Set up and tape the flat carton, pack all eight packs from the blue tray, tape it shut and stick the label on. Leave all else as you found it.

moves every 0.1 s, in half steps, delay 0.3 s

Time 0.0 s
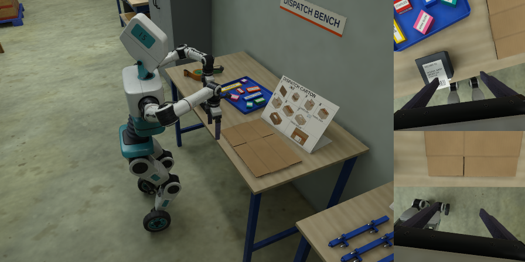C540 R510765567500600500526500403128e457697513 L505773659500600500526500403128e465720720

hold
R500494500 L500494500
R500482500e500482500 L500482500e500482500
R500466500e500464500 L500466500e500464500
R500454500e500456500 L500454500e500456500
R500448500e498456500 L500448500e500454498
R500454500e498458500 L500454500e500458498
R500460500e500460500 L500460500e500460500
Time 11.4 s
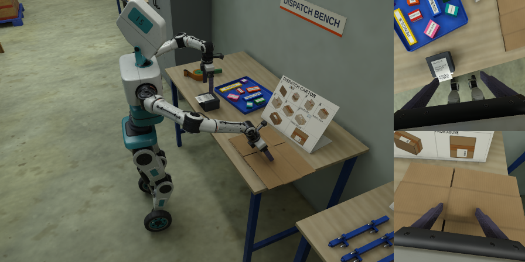C540 R584800556547586520540500409101e485716522 L504753660501600500525500403128e465700721

R447412537498498502500 L468442604504514477500
R430418545499496504500 L468444604505514479500
R423418549499496504500 L466444607505512479500
R421418551499496504500 L466444605505512479500e397506563
R421420553499496504500 L468444604505512479500e393508553
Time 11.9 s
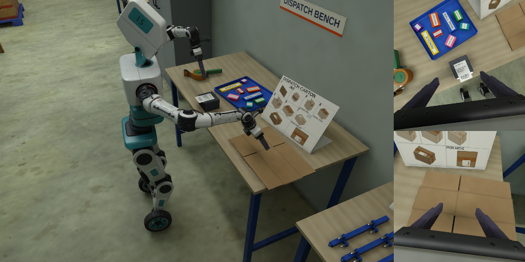C540 R575780561545587520541500409102e479708516 L496737688523597501512498401128e446697745

R423420551499496504500 L471446596503512481500
R423420551501494504500 L483468559502508488500
R421422551501494506500e490472500 L495490519
R423422551499496506500
R423420553499496504500
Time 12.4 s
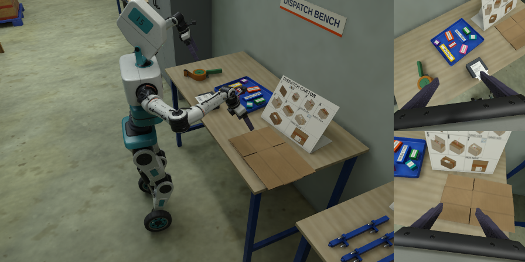C540 R553757575542588520544499410102e471704510 L487723715542591500501499400128e417700762

R421420553499494504500
R419418553499494506500
R421418553499494506500e504446526
R427426548
R454454530498498502500
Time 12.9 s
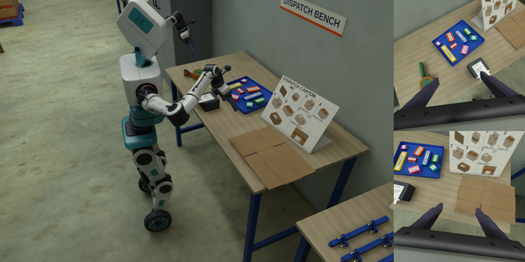C540 R532735589539590521548500412102e470696511 L487722716543591500500500400128e415701763

R483486511 L500500500
R498500502
hold
hold
hold
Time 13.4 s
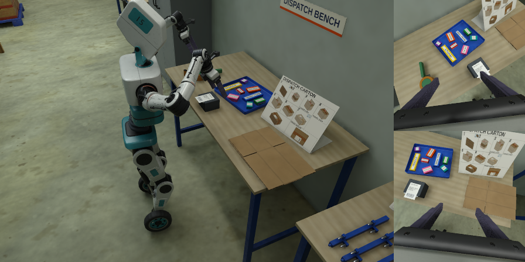C540 R520722597537591521550500413102e470686516 L487722716542591500500500400128e415701763

B500500501
B500500506
B500500513
B500500519
B500500525
R500500502 B500500532
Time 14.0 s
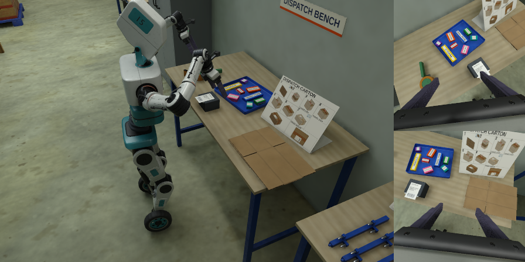C540 R520722598536591521551500414102e471686517 L487722717542591500501500400128e414701763

L498500500 B500500538
R500500502 B500500544
L498500502 B500500549
R500500500500498500500 B500500554
B500500559
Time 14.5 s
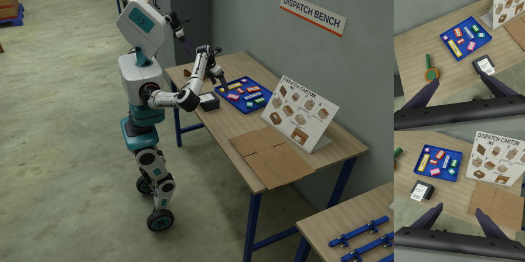C540 R522722611534591525560500420102e483686526 L477722726542591505512500401128e399701764

R500500502 B500500563
B500500567
B500500571
B500500575
B500500577
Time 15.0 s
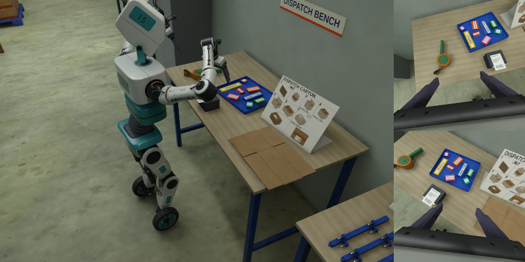C540 R523722639527591532576500435102e503686546 L454722740540590514533500406128e370701761

B500500579
B500500581
B500500582
L498500500 B500500582
B500500583
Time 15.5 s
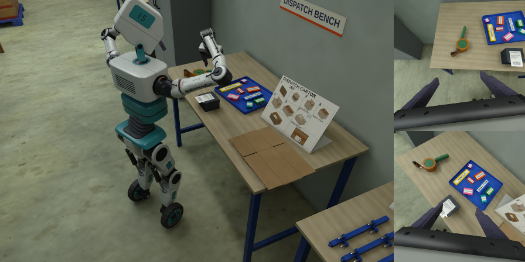C540 R515722674517591538592500460102e522685579 L419722751535590525559500419128e333701747

B500500583
B500500581
B500500580
B500500578
B500500576
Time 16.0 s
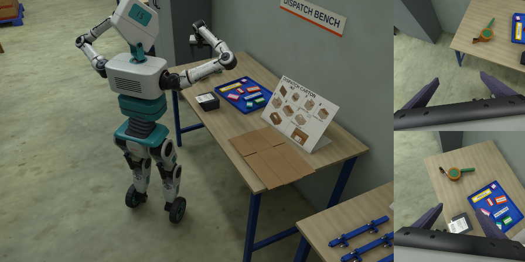C540 R494722708504591542600500491102e531685621 L379722751525590535581500442128e299701719

B500500573
B500500569
L502500500 B500500565
B500500562
B500500557
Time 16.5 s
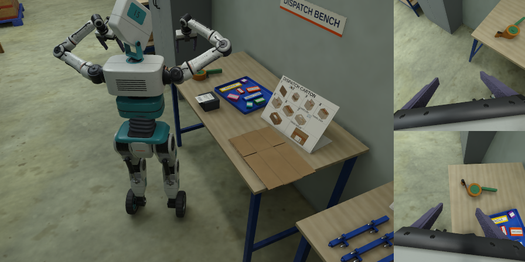C540 R466722733491591541598500521102e527685660 L343722739514590540595500468128e276701686

B500500552
B500500546
R502500500 B500500541
B500500535
B500500529
